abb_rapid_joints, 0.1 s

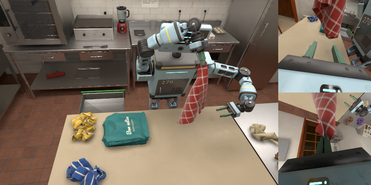R joints 160 8 -85 63 115 -93 28, 419 21 1513, 51 27 -81, -57 81 -9, 2. L joints 85 76 -85 99 -18 65 -97, 418 278 1074, 0 -97 -26, -100 1 0, 50. Torso joints 489. Base. Camera 1179 -435 2004, -74 10 -67, 11 99 3
T_ROB_R: MoveAbsJ [159.6,8.2,-85.1,63.4,115.4,-93.5,28.0], vmax, fine, tool0;
T_ROB_R: g_MoveTo 1.9;
T_ROB_L: MoveAbsJ [85.4,76.2,-84.9,98.6,-17.6,65.2,-97.3], vmax, fine, tool0;
T_ROB_L: g_MoveTo 50.1;
Set_torso [488.6];
Set_base [0.0,0.0,0.0];

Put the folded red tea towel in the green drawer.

T_ROB_R: MoveAbsJ [159.4,9.1,-85.3,64.1,116.3,-92.5,36.6], vmax, fine, tool0;
T_ROB_R: g_MoveTo 0.0;
T_ROB_L: MoveAbsJ [86.0,76.4,-84.4,99.1,-17.7,65.2,-96.1], vmax, fine, tool0;
T_ROB_L: g_MoveTo 50.6;
Set_base [-0.2,0.2,0.0];
